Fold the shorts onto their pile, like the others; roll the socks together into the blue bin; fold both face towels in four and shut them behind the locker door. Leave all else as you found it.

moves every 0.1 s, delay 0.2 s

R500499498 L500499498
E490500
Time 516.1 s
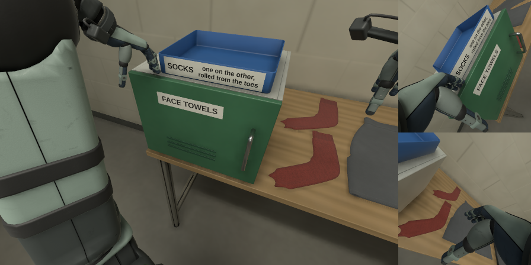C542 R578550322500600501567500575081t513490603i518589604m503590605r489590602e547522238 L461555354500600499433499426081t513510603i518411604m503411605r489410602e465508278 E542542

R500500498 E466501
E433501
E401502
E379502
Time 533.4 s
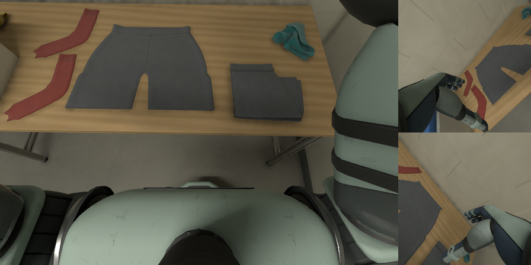C569 R493540359500600500500500600081t513490603i518589604m503590605r489590602e525512275 L384545304500600499500499400081t513510603i518411604m503411605r489410602e438498250 E500569

R514512505501497498500t500501500i500499500m500499500 L521510505500511500500t500499500i500501500m500501500
R516514506500496498500t500501500i500499500m500498500r500498500 L525512507500514500500t500499500i500501500m500502500r500501500e504500503
R517515507500496498500t500501500i500498500m500497500r500497500 L526512507500516500500t500499500i500502500r500502500e502500500
R517515507501496498500 L526513507501516500500m500503500r500502500e501500499
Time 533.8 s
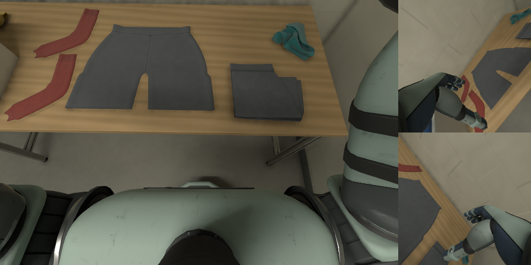C569 R496544361501600501497499600081t513493604i518587605m503588605r489589602e531511276 L390549306501600499487499401081t513507604i518413605m503412605r490412602e439498252 E500569

R517515506501496498500t500502501i500498501r500499500 L526514507501516500500t500498501i500502501m500502500e501500500
R517514506501496498500m500498500r500498500 L526513506500516500500m500503500r500502500e502501504
R517515507500496499500t500503500i500497500 L526513506500515500500t500497500i500503500e501501505
R517516508500496499500t500505501i500497500m500499500r500497500 L526514507500515500500t500497500i500502500m500501500r500503500e501502507
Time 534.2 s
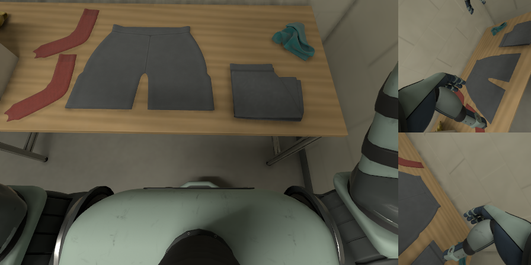C569 R503550364504600502491499600079t513494604i518585605m503585605r490586602e538511278 L401555309500600499464500407079t513506604i518415605m503414605r490414602e440498251 E500569

R518516508501497498500t500514502i500493501m500497500r500497500 L527514508500516500500t500487502i500507501m500503500r500503500e500502506
R517515507501496498500t500501500i500499500 L527513508500516500500t500499500i500501500e500502508
R517515506501496498500t500505500i500497500r500497500 L526513506500516500500t500494501i500504501r500503500e499502507
R517514507501496498500t500515500i500491501m500495501 L526514506500516500500t500484500i500509501m500505501e500502509
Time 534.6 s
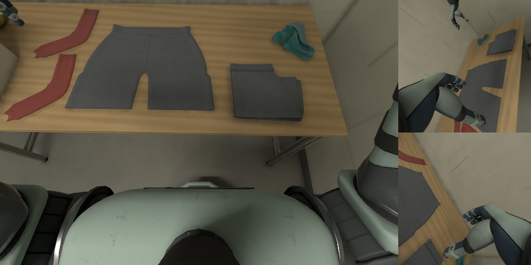C569 R510557368507600503485498599071t513499605i518581606m503584605r490583602e545512281 L412561313500600499443499418072t513502605i518418606m503416605r490417602e440498253 E500569

R517514507500496498500t500497499i500500499m500497500r500498500 L526514507501516500500t500502499i500500499m500503500r500503500e499503509
R517515507500496498500t500497500i500501500m500499500r500498500 L526514507501516500500t500505499i500497499m500501500e497503509
R517516507501496498500t500504499i500497499m500497499r500497500 L526513507500515500500t500497499i500502499m500504499r500503500e495502507
R517515507501496498500t500498499i500500499m500498500 L526513507500515500500t500503499i500500499m500502500e497503511
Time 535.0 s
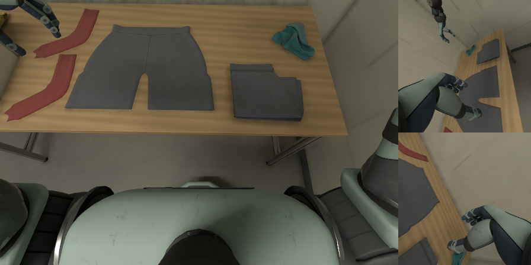C569 R517564372510599504479498598055t513509606i518574606m503579606r490580602e551514284 L423567316500600499425499434054t513490606i518426607m503421606r490420602e440499257 E500569

R517515507500496498500t500506500i500496500m500497500r500497500 L526513507500516500500t500497500i500502500r500503500e500506516
R517515507500497498500t500495499i500501500r500499500 L526514507500516500500t501486499i500509500m500507500e500507517
R517515507501497499500t500503500i500496500m500498500r500497500 L526514507500516500500t500501499i500502500m500502500e496505513
R516515507501496499500t501511499i500492500m500496500 L525513507500516500500t500500499i500502500r500502500e497506515
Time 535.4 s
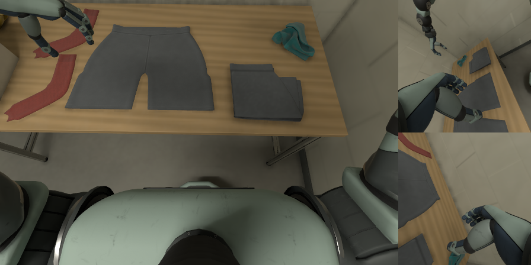C569 R524571376513599505473499596057t513506605i518575605m503577605r490577602e555516286 L434573320500600499411500454059t513495605i518424605m504423605r490423602e440500261 E500569

R516514506501496498500t500500499i500499500m500497500r500497500 L525513507501515500500t499507500m499500500r500503500e501508519
R516515507501496498500t500504500i500498500m500497500 L526514507501515500500t500503500m500501500e502509519
R517516507500496498500t499495500i500502500r500497500 L526514507500516500500t500501500i500501500e497509517
R517515507500496498500 L526514507500516500500t500496500r500502500e498511519
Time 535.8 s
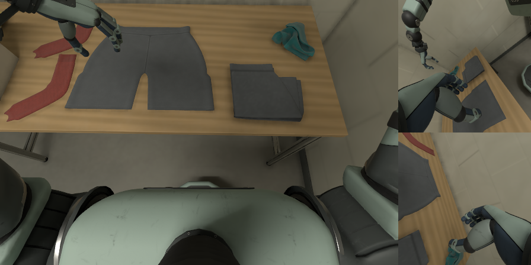C569 R531578379515599507468498595046t513513605i518569606m504573605r490575602e560519288 L445580323500600500403500476053t513492604i518427606m503426605r490425602e439503267 E500569

R516515507501496498500t500498500i500499500m500498500r500497500 L525513507500516500500t501487499i500506500m500503500r500503500
R516514507501496498500i500499500 L525513506500516500500t500498500i500502500
R516515507501496498500t500501500 L526514506500515500500t500492499i500505499m500504499r500503500
R516515507501496498500t500503500i500499500r500498500 L526514507501515500500t499504500i500500499m500502500e503515522
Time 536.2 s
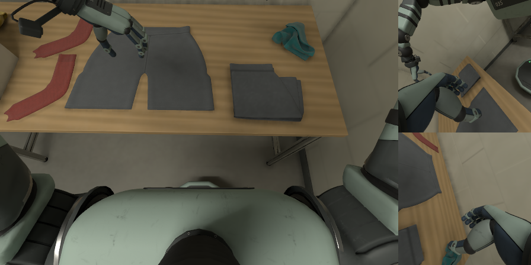C569 R538585383517598509462499592050t512508605i518571606m504572605r490572602e564523291 L456586327500600500400500500049t513490605i518429606m503428605r490428602e440507274 E500569

R516515506501496498500t501512499i500494500m500497500r500497500 L525514507501516500500t500502500i500501500e501517521
R516514506501496498500t500502500i500497500 L524514507500516500500m500502500r500502500e499518521
R515515507500497498500t500507499i500495499m500496499r500497500 L525513506500515500500t500500501i500502500m500501500e500520522
R514514507500497499500t499497500i500500499m500498500 L523512506500514499500t500497500r500503500
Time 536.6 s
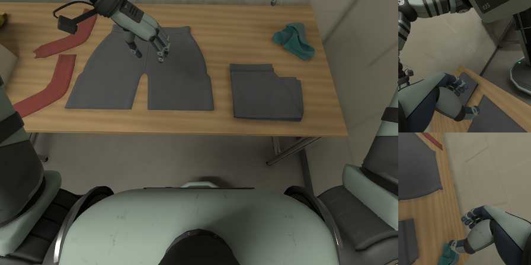C569 R545591387520597511456499590045t513512605i518569606m504570605r490569602e566527293 L467592330499600500403499524043t513488604i518432605m503431605r490430602e442513283 E500569

R512512505500497499500t500498500i501500500 L520511505500513499500t500490499i500506500m500502500
R510508503501497499500i500501500m500499500 L516508504501510500500t500499499i500501500
R507506501501498499500m500499500 L511506502501507500500t500502500
L505503499
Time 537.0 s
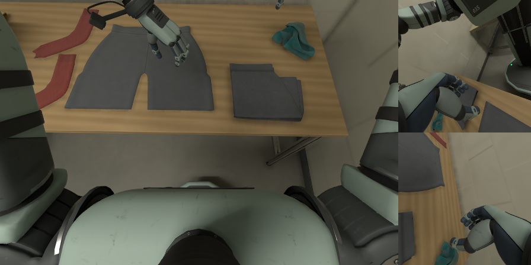C569 R552598390522597512452500588039t513514604i518565605m504567605r490567602e568532295 L477597333500600500410500545039t513485604i517435605m503432605r490433602e443521291 E500569

R500500499 L500501498500501500500
hold
hold
hold
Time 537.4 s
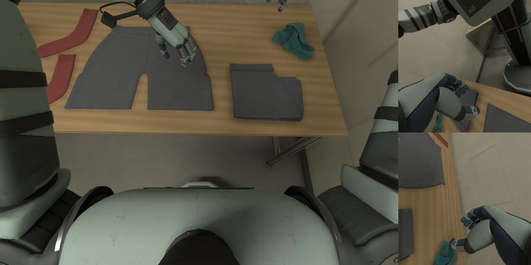C569 R554599391522597513450500587040t513513604i518566605m504566605r490567602e569533296 L480599334500600500414500550040t513487604i518435605m503434605r490434602e445524293 E500569

hold
R500498497 L500499498
R499498497 L499499497
L499499497
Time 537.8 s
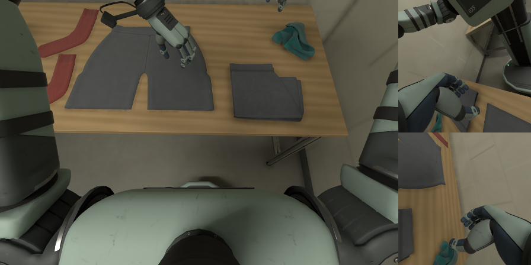C569 R554599391522597513450500587040t513513604i518566605m504566605r490567602e569533296 L480599334500600500414500550040t513487604i518435605m503434605r490434602e445524293 E500569

R499499498
hold
hold
B502502502
B507507509
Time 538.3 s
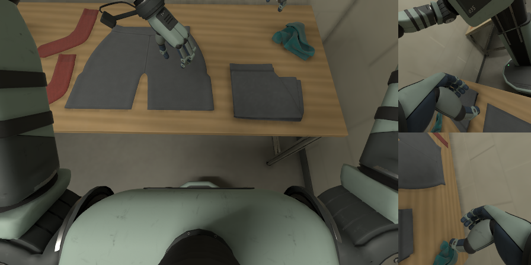C569 R554599391522597513450500587040t513513604i518566605m504566605r490567602e569533296 L480599334500600500414500550040t513487604i518435605m503434605r490434602e445523293 E500569

B515514518
B523521527
B529528536
B535534543
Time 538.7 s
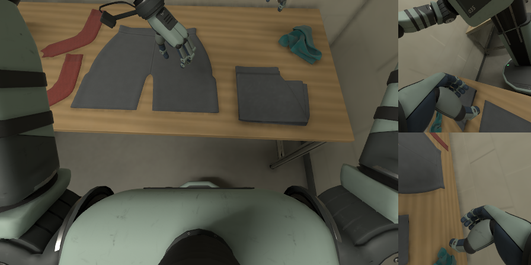C569 R553599392522597513450499587040t513513604i518566605m504566605r490567602e569533296 L479599335499600501414499550040t513487604i518435605m503434605r490434602e444524294 E500569

B540539549
B543543553
B544545556
B545546558
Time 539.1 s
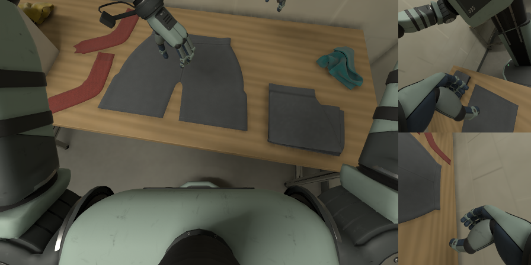C569 R553599391522597513450500587040t513513604i518566605m504566605r490567602e572533292 L480599334500600500413500550040t513487604i518435605m503434605r490434602e447524291 E500569

B546546558
B544544555
B541541552
B537537547
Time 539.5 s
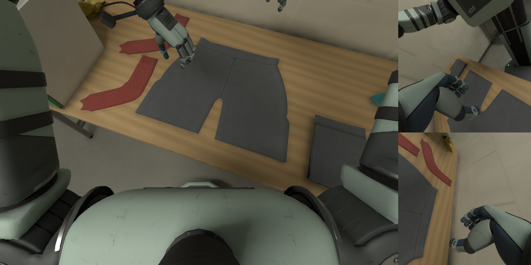C569 R554599391522597513450500587040t513513604i518566605m504566605r490567602e573533291 L480599334500600500413500550040t513487604i518435605m503434605r490434602e449523291 E500569

B532532540
B526525532
B519518524
B512511515
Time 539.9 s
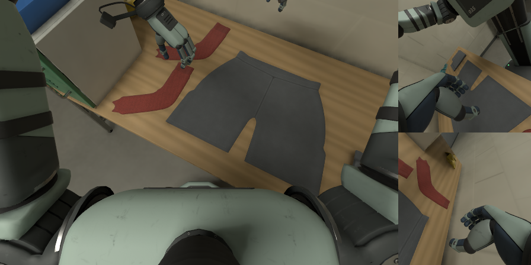C569 R554599390523597513450500587040t513513604i518566605m504566605r490567602e573533292 L480599333500600500413500550040t513487604i518435605m503434605r490434602e448523290 E500569

hold
hold
hold
hold
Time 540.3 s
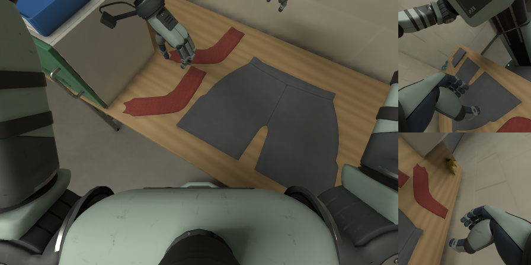C569 R554599390523597513451500587040t513513604i518566605m504566605r490567602e571533295 L481599333500600500414500550040t513487604i518435605m503434605r490434602e446523291 E500569

hold
hold
hold
hold
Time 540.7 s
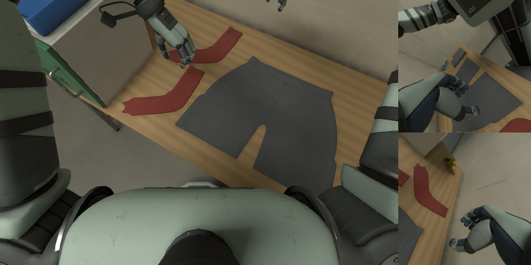C569 R554599391522597513450500587040t513513604i518566605m504566605r490567602e569533296 L480599334500600500414500550040t513487604i518435605m503434605r490434602e444524293 E500569

hold
hold
E499497
E488479
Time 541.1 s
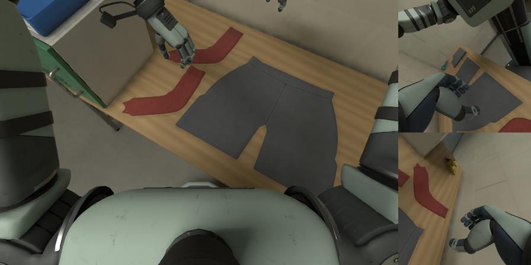C569 R554599391522597513450500587040t513513604i518566605m504566605r490567602e569533296 L480599334500600500414500550040t513487604i518435605m503434605r490434602e445523293 E500569

E473452
E459429
E457426
E468445
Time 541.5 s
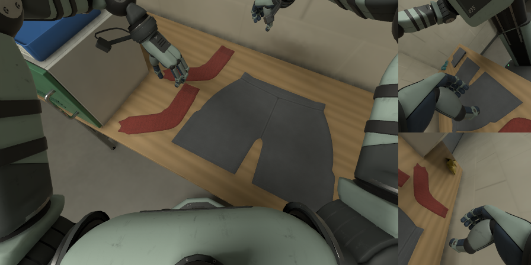C560 R539602393521597515443500582040t513513604i518566605m504566605r490567602e563536300 L471602330500600500409500542040t513487604i518435605m503434605r490434602e440527285 E495560

hold
hold
hold
hold
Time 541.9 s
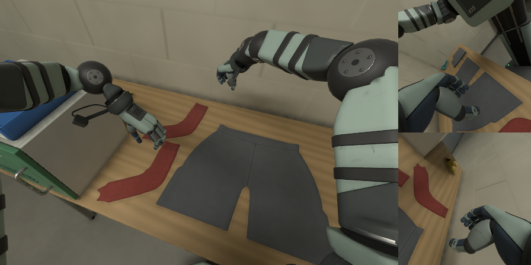C549 R522606394519597517435500576040t513513604i518566605m504566605r490567602e555540304 L460606324500600500405500532040t513487604i518435605m503434605r490434602e434531277 E489549

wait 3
R500502498 L500502498
R499507498e497511502 L500507498e498511502
R500513498e497518502 L499514499e497519502
R500519499e497523502 L499519499e497524502
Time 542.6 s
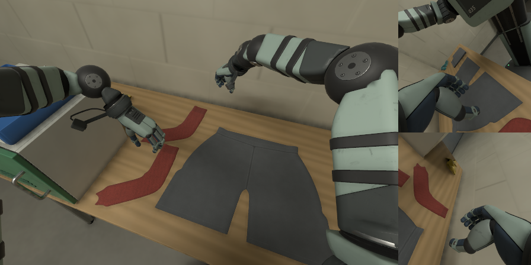C549 R521607394519597517434500575040t513513604i518566605m504566605r490567602e555541304 L460607324500600500405500532040t513487604i518435605m503434605r490434602e434531277 E488549

R500523499e498525503 L500524499e499525503
R499525498e498526503 L500526498e500525504
R500522498e498524503 L500522498e499524503
R500519498e497523502 L500519498e498523502
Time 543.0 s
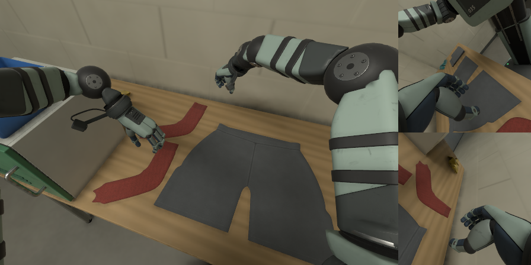C549 R521608394519597517434500575040t513513604i518566605m504566605r490567602e555541305 L460608324500600500405500532040t513487604i518435605m503434605r490434602e434531277 E488549

R500518498e497523502 L500519498e498523502
R499519498e497524502 L499520498e498524502
R500520499e498524502 L499520498e497524502
R500520499e498524502 L500520499e497524502
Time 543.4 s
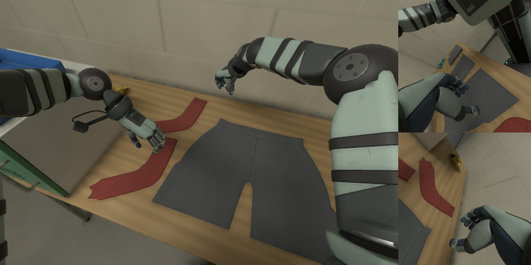C549 R521608394519597517434500575040t513513604i518566605m504566605r490567602e555541305 L460608324500600500405500532040t513487604i518435605m503434605r490434602e434531277 E488549

R500519499e498523502 L500519499e498523502
R500517498e498522501 L500519498e498523502
R500518498e498523501 L500520498e498524502
R500520498e497524502 L500520498e498524502
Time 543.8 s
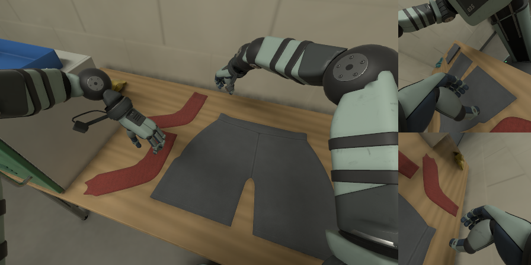C549 R521608394519597517434500575040t513513604i518566605m504566605r490567602e555541305 L460608324500600500405500532040t513487604i518435605m503434605r490434602e434531277 E488549

R500520499e497524502 L500520499e498524502
R499516499e497522501 L500516499e497523501
R499510498e497518501 L499511498e496518500
R500503498
